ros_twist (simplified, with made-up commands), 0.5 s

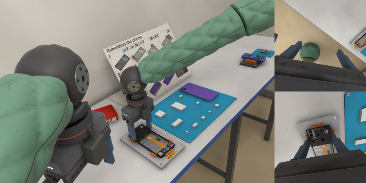R 813 -467 37, 0 0 -100, -38 -92 0, 69. L 729 -108 243, 0 0 -100, 0 -100 0, 110. Camera 516 69 569, 41 -75 -51, -91 -40 -13

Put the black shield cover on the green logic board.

right_twist: {linear: {x: 0.000, y: -0.001, z: -0.008}, angular: {x: 0.00, y: 0.00, z: 0.00}}
right_gripper: {position: 0.066}
left_twist: {linear: {x: 0.000, y: -0.001, z: 0.000}, angular: {x: 0.00, y: 0.00, z: 0.00}}
left_gripper: {position: 0.110}
